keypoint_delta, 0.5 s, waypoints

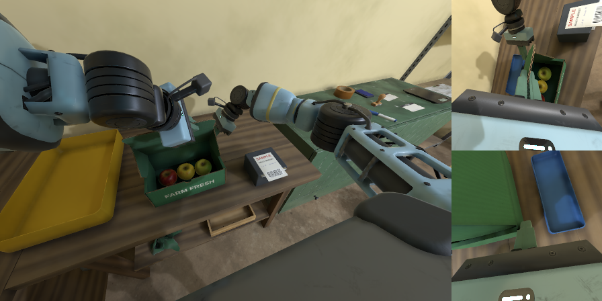R -67 418 477, -61 77 -19, -31 -1 95, 0. L -85 235 317, 20 72 67, 28 61 -74, 2. Base. Head -20 46. Camera 504, 0 72 70, 100 0 0

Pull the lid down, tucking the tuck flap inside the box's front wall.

R500500500501500496499500504 L507522480489478528490464528 B500500500
